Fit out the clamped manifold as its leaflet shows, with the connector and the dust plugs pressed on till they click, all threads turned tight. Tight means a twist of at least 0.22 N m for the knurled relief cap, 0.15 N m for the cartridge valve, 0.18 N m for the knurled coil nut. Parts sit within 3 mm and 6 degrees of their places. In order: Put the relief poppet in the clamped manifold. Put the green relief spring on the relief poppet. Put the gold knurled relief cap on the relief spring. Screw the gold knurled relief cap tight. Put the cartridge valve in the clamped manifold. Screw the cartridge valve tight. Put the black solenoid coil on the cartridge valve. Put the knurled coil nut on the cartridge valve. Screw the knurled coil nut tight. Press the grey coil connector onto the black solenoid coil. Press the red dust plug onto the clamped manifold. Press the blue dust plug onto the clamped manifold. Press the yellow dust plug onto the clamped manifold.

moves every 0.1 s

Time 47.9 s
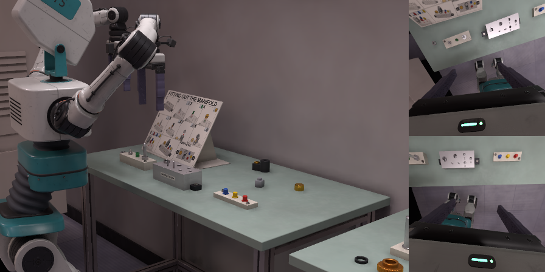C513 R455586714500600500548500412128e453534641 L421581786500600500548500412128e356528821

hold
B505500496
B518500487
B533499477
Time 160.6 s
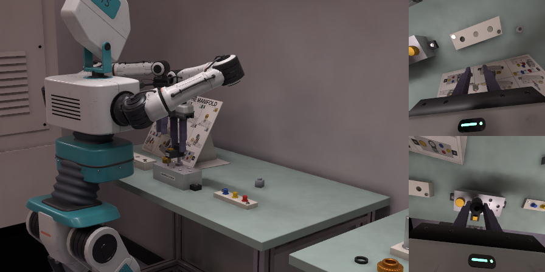C513 R476637768500600500563500422037e518555708 L456634836500600500452500588037e384574857

R500516500e501504504
R499515500e502505503
R499509500e502504502
Re501501500
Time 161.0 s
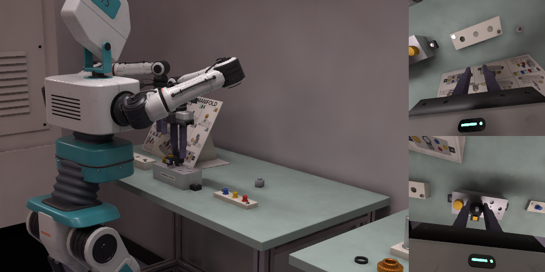C513 R476642768500600500563500422037e519557710 L456634836500600500452500588037e384574856

hold
hold
R499500500500500500511
hold
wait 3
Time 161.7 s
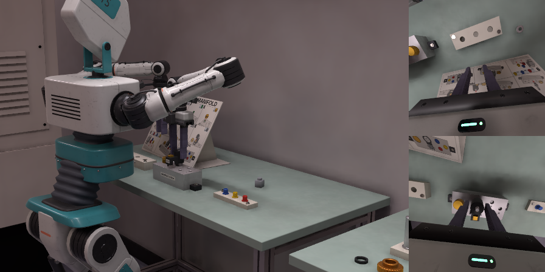C513 R475642768500600500563500422048e519557710 L456634836500600500452500588037e384574856

hold
R501500500
hold
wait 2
R500484500
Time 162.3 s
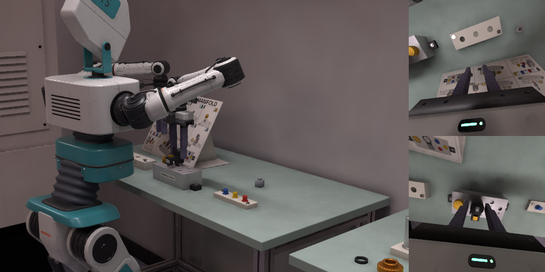C513 R476642768500600500563500422048e519557710 L456634836500600500452500588037e384574857

R500468500
R500464500
R500471500e495487493
R500483500
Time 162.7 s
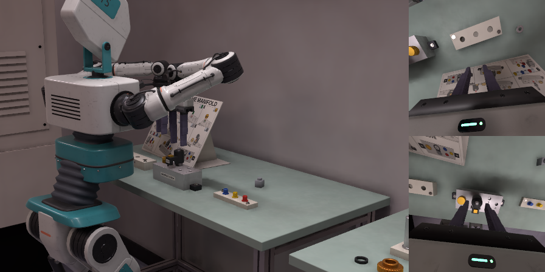C513 R476629768500600500563500422048e517552706 L456634836500600500452500588037e384574856

R499494500
hold
hold
B500500499
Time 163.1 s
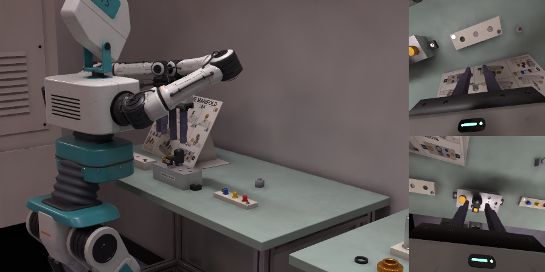C513 R475627768500600500563500422048e516551706 L456634836500600500452500588037e384574857

B496500489
B490500472
R500500498 L500499498 B484501457
L501499498 B483501453
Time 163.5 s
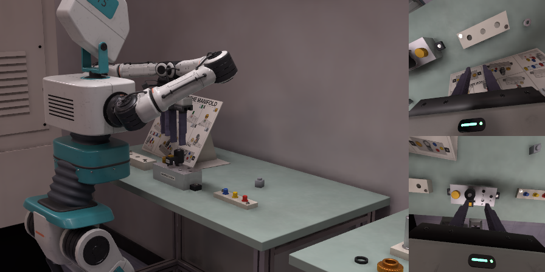C513 R475627757500600500555500417048e511551695 L462634826500600500460500592037e391574854

B486500461
B493500479
L500501501
R500500502 L499501502
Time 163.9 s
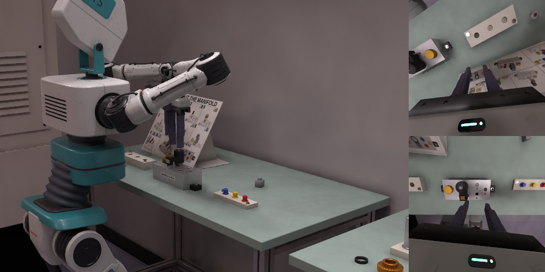C513 R474627751500600500551500414048e505551683 L465634820500600500465499594037e397574852

L499500501
hold
hold
hold
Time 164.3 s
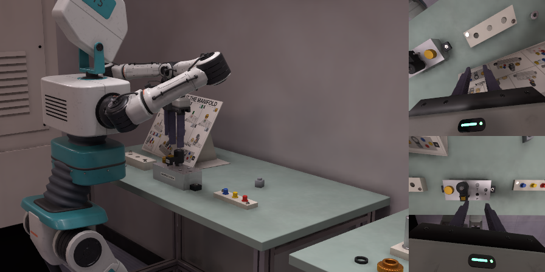C513 R474627751500600500551500414048e506551684 L465634821500600500465500594037e397574852

L491503507500487500509
L481506515500473500500
L471509523500461500500
L466511527500452500500e460502513
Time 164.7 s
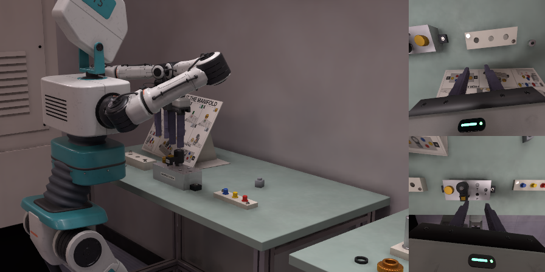C513 R474627751500600500551500414048e506551684 L455637828500600500428500569046e388576856

L463511529500448500500
L463511529500447500500
L463512529500447501500
L462512529500447501500
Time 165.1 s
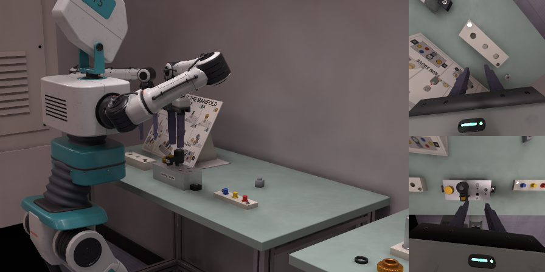C513 R474627751500600500551500414048e506551684 L439642841500600500400500496046e369578860

L462511530500447501500e458504500
L463511530500447500500e459503497
L464511529500447500500
L463511529500447501500
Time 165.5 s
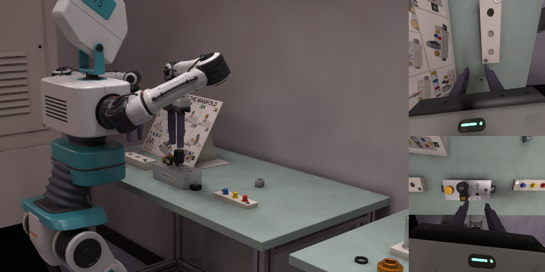C513 R474627751500600500551500414048e505552683 L423647854501600500434500425046e350581859

L464512528500449501500
L467514526500453500500
L477518517500468500500
L489521509500484501500
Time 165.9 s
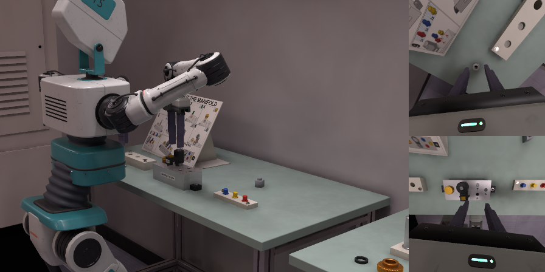C513 R474627751500600500551500414048e505552683 L411654864501600500486500401046e337585856

L496517503500494501500
L500509501
L500503500
L500501500
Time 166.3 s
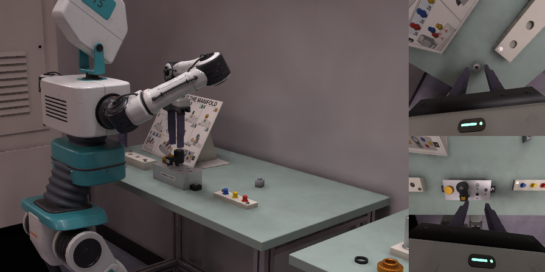C513 R474627751500600500551500414048e505552684 L411658864500600500489500401046e336586856

hold
hold
hold
L500506500
L500512500
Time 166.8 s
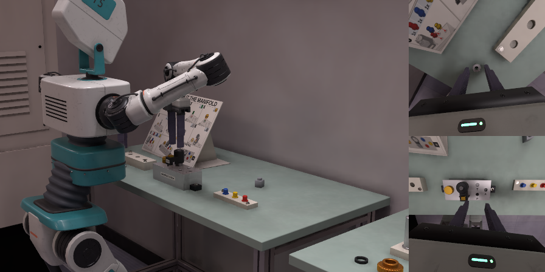C513 R474627751500600500551500414048e505552684 L411660864500600500489500401046e336586856

L500515501e501500500
L500515501e501499501
L500510500
hold
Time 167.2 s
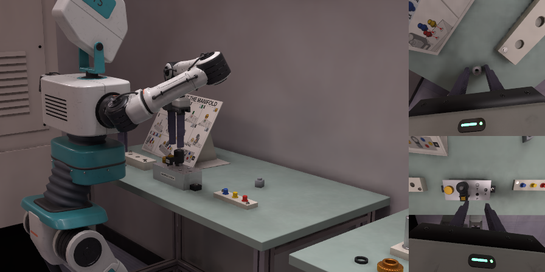C513 R474627751500600500551500414048e506551684 L411665864500600500489500401046e337586856

hold
L500500500500500500460
L500500500500500500460
L500500500500500500460
hold
L500500500500500500462
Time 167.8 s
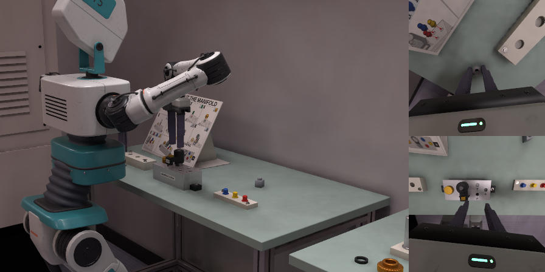C513 R474627751500600500551500414048e506551684 L411665864500600500489500401028e337586856

hold
hold
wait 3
R515504500500506500497 L502485497500499500500
R530507500500514500500 L505471492500496500500
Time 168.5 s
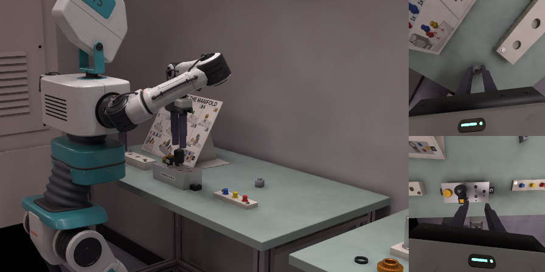C513 R479628751500600500545500411048e506552683 L411660863500600500490500400027e337586856

R542510499500519500500 L514469480500490500500
R549512499500521500500 L522475468500485500500
R552513499500523500500 L527481462500482501500
R552513499500523499500e502508492 L529484459500480500500e534489508
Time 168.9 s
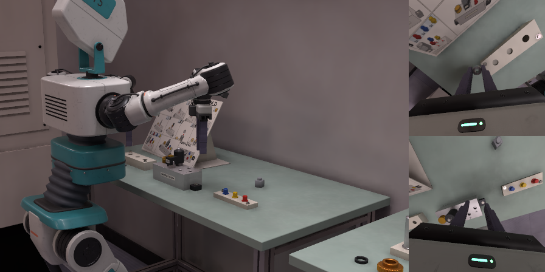C513 R499634751499600500514500401045e508558677 L421650849500600501513501401027e345583858

R551513500500523499500e501505496 L530486457499479500500
R551512500500523499500 L529486458499479500500
R552512500500523499500 L529486458499480500500
R552512500500523499500 L530486457499480499500
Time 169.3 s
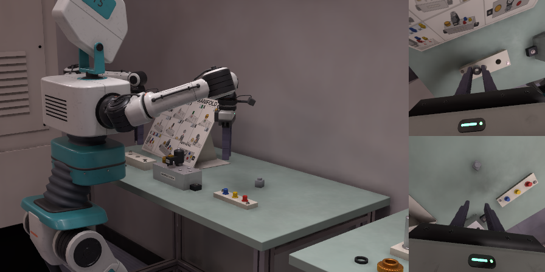C513 R522639750499600499479499402045e509561677 L434644831499600501543501410027e363578860

R551513500501523499500 L530486457499479499500e544485496
R551513500501522499500 L530486458499479500500
R550515500500522499500 L529486458500479500500
R545517500500520499500 L530486458500479499500
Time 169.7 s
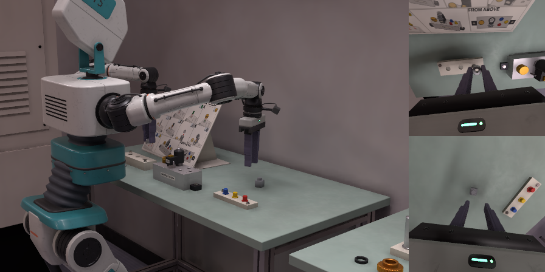C513 R544645749498600500448499415045e511566682 L446638812499600501569501428027e383572857

R529521500500513498500 L530486458499479499500
R512523501500506498500 L529485458499480499500
R503515502 L529485458500480499500e541483474
R501505501 L529486458500479499500e539483470
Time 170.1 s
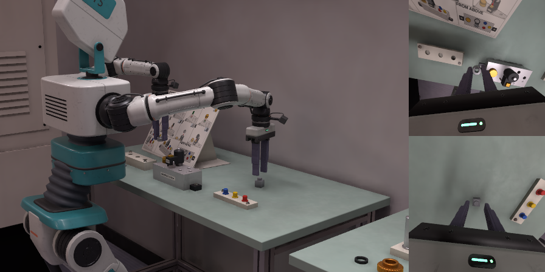C513 R549653749500600499440499420045e513571686 L459631793500600501588501452027e403566846

L530486458499479499500e536485468
L530486458499480499500
L529487458500480500500
L528490460500481499500
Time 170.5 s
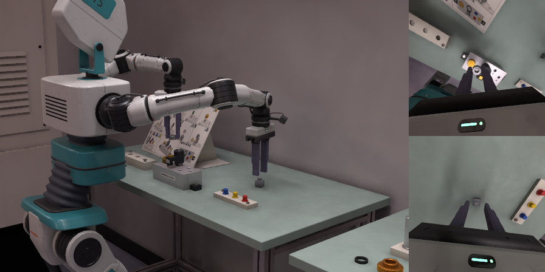C513 R549653749500600500440500420045e513571686 L471626774499600501598501481027e418560830

L520503471499486499500
L511515485499492499500
L504515496
L501508499
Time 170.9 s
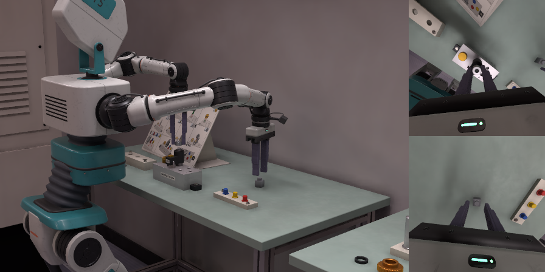C513 R549653749500600500441500420045e513571686 L476630768500600500600500492027e424561823

L500503500
L500502501
L500501501
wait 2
L500501501
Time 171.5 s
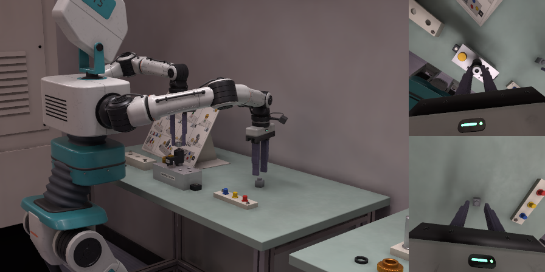C513 R549653749500600500441500420045e513571685 L476631768500600500600500492027e425562823

L501503501
L501506501
L501507500
L500507500
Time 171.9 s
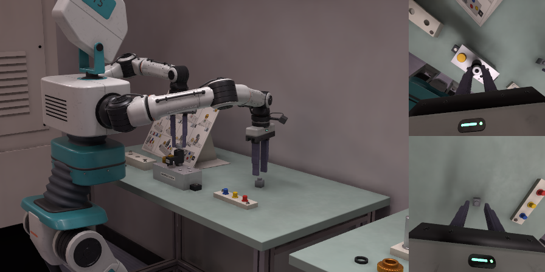C513 R549653749500600500440500420045e513571685 L476633769500600500600500492027e425563824

L500507500
hold
hold
hold
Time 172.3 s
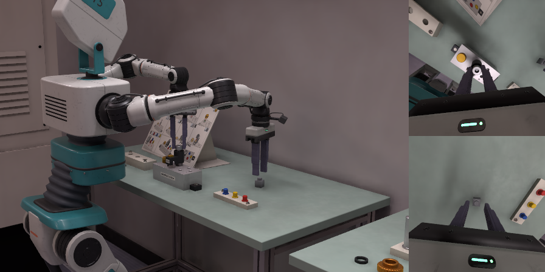C513 R549653749500600500440500420045e513571685 L476634769500600500600500491027e425563824

L500504501500524500500e501502500
L500503501500548500500e501506502
L500503501500557500500
L500503501500559500500
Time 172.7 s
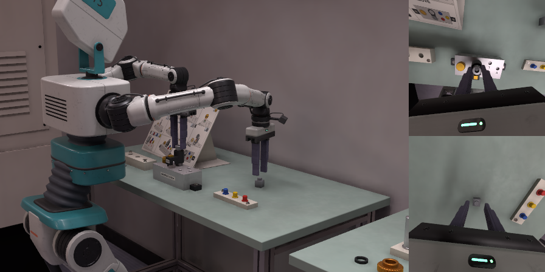C513 R549653749500600500440500420045e513571686 L476634768500600500573500431027e425566824

L500503501500559500500e502509501
L500503501500558500500
L500503501500558500500
L500503501500559500500e502508501
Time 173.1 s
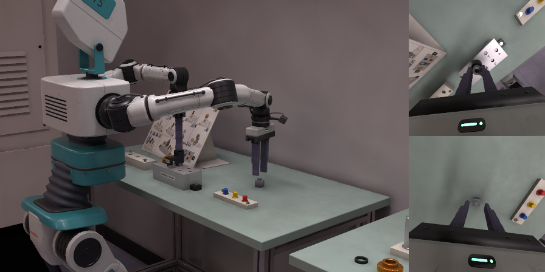C513 R549653749500600500441500420045e513571685 L476634768500600500494500400027e426570825

L500502501500559500500
L500502501500559500500
L500502501500559500500
L500502501500558500500e500504501
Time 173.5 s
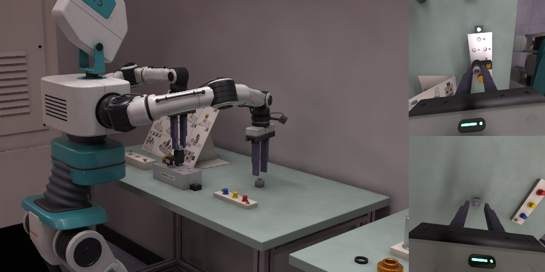C513 R549653749500600500440500420045e513571686 L476634768500600500419500441027e427573825

L500502501500558500500
L500502501500559500500
L500502501500559500500
L500502501500558500500e501505500
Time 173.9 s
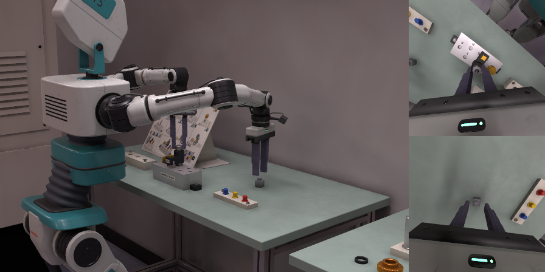C513 R549653749500600500441500420045e513571686 L476634768500600500403500524027e427575825

L500501501500558500500
L500501501500559500500
L500501501500559500500e501505500
L500501501500558500500
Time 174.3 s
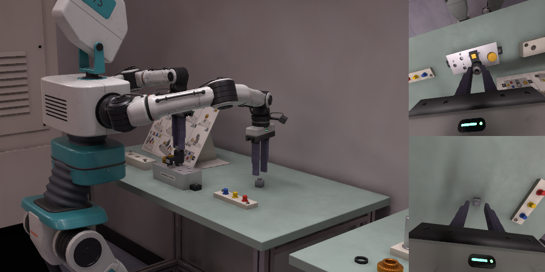C513 R549653749500600500441500420045e513571686 L476634768500600500456500590027e428577825

L500501501500558500500
L500501501500558500500e501502499
L500501501500558500500
L500500501500554500500
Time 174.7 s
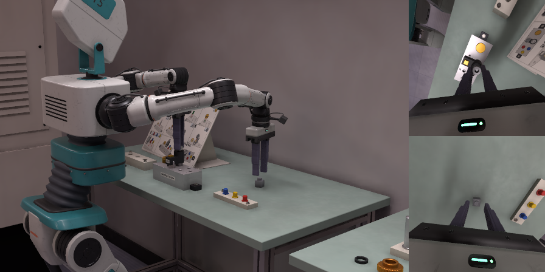C513 R549653749500600500441500420045e513571686 L476634768500600500540500592027e428579825

L500500501500534500500
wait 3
L500501501500500500511
hold
hold
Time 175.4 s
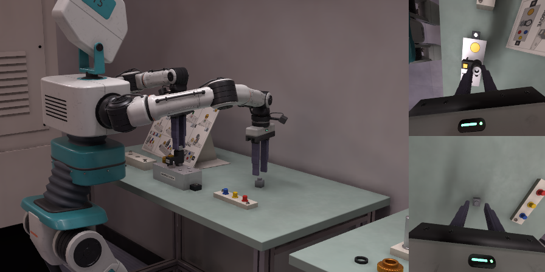C513 R549653749500600500440500420045e513571685 L476634768500600500558500582027e428580825

hold
L501500500
hold
L500499499500487500500
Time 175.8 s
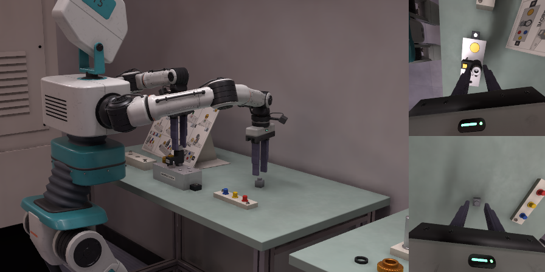C513 R549653749500600500441500420045e513571686 L476634769500600500557500582038e428580825

L500500500500464500500e500494499
Re499497500 L500500500500448500500
L500500500500443500500
L499500500500442500500
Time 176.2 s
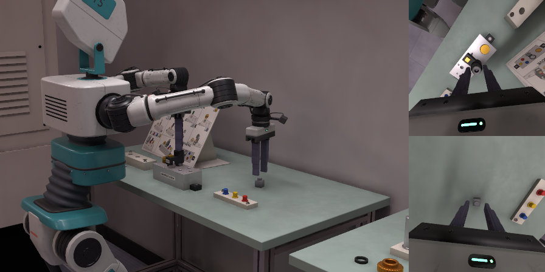C513 R549653749500600500441500420045e512570686 L476634769500600500494500600038e428578825

L500500500500442500500
L500500500500442500500
L500500500500443500500e499493500
L500500500500443500500
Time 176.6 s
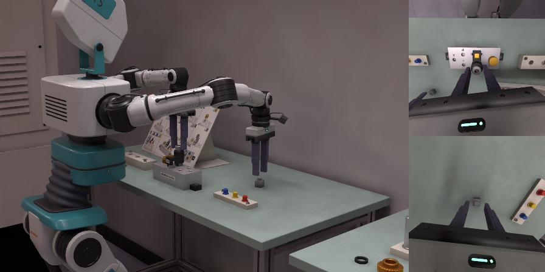C513 R549653749500600500441500420045e512570686 L476634769500600500420500560038e427576825

L500500500500442500500
L500500500500442500500
L500500500500442500500e499494500
L500500500500442500500
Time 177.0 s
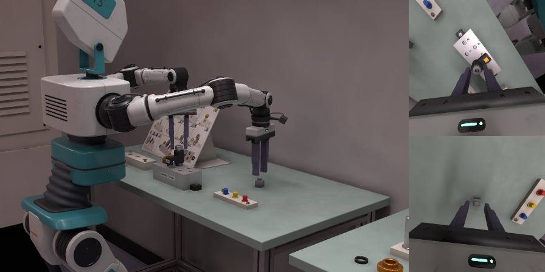C513 R549653749500600500441500420045e512570686 L476634769500600500403500477038e427574825

L500500500500443500500e499492499
L500500500500443500500
L500500500500442500500
L500500500499442500500e499493499
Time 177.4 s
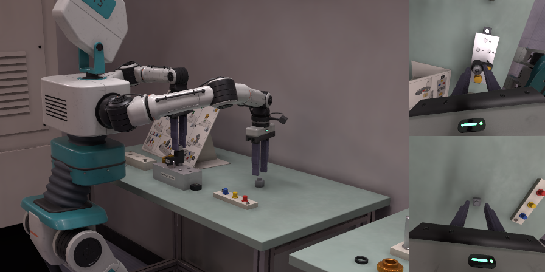C513 R549653749500600500441500420045e512570686 L476634769500600501455501411038e427571825

L500500500499443500500
L500500500500443500500
L500500500500442500500e499491498
L500500500500442500500
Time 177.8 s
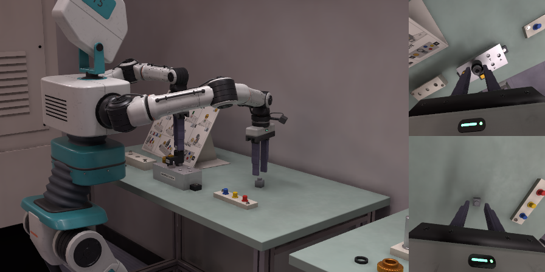C513 R549653749500600500441500420045e512570686 L476634769500600500539500408038e426568824

L500500500500442500500
L500500500499443500500e498491499
L500500500499443500500
L500500500500442500500
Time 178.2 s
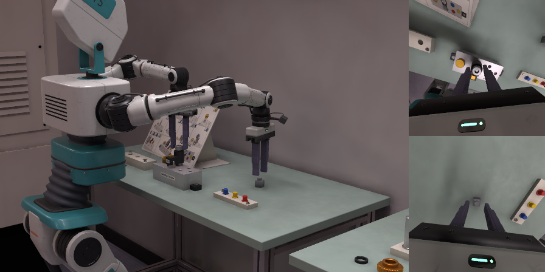C513 R549653749500600500440500420045e512570686 L476634769500600500595500470038e425564824

L500500500500442500500e497489497
L500500500500456500462
L499500500500479500500
hold
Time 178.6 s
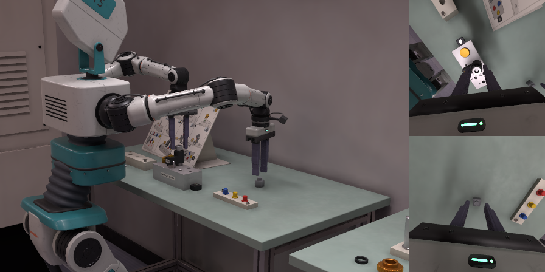C513 R549653749500600500441500420045e512570686 L476634769500600500595500532038e424561823

L500500500
L501500500500500500500
hold
L500500500500513500500
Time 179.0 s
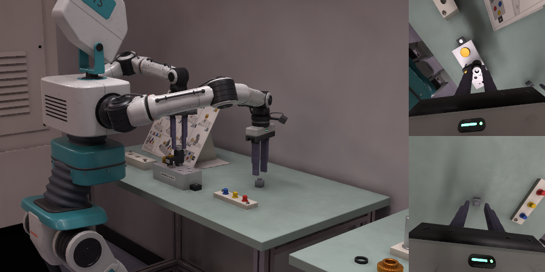C513 R549653749500600500441500420045e512570686 L476634769500600500595500532027e424561823

L500500500500536500500
L500500500500553500500e501507503
L500500500500558500500
L500500500500558500500
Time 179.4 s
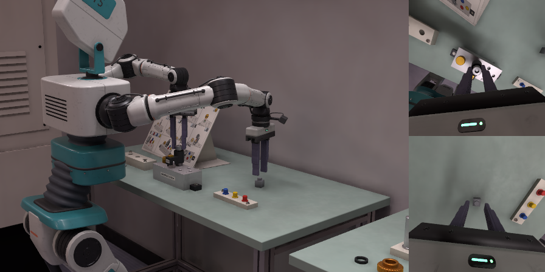C513 R549653749500600500440500420045e512570686 L476634769500600500594500465027e425564824

L500500500500558500500
L500500500500558500500e502508501
L500500500500558500500
L500500500500558500500
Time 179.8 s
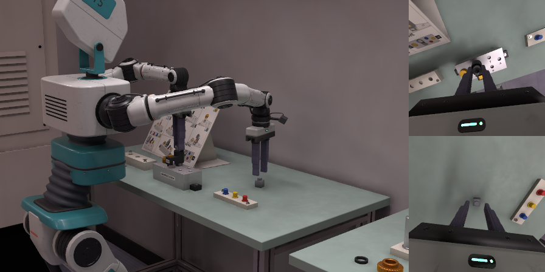C513 R549653749500600500440500420045e512570686 L476634769500600500533500406027e426568825

L500500501500558500500e501506501
L499500501500558500500
L499500501500559500500
L499500501500559500500
